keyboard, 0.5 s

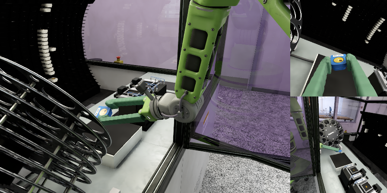R -136 356 686, -77 35 54, 31 -53 79, 44. Camera 547, 0 40 92, 100 1 0

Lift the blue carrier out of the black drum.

> d56 f57 w47 k16 e21 j23 x24
